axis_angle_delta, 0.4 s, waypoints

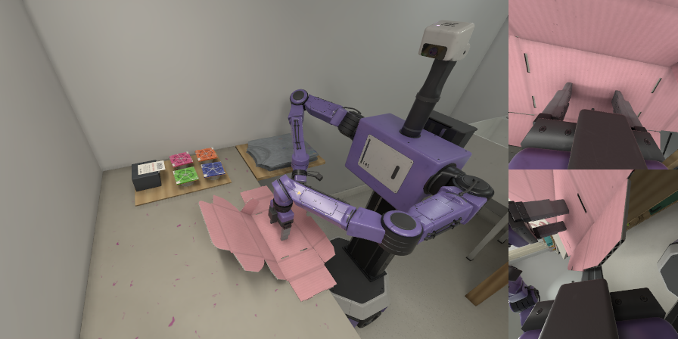R 395 -103 836, 42 75 -51, -25 -45 -86, 0. L 530 -25 835, 0 0 -100, 1 -100 0, 76. Base. Camera 864 459 1562, -33 -72 -61, -92 39 3

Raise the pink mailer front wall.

right position: 5.8 -0.4 3.7; rotation: -0.66 0.30 0.68 17.0
left position: 0.0 0.0 -1.1; rotation: -0.21 0.89 -0.40 0.4; gripper: 7.6
base: 0.0 0.0 0.0
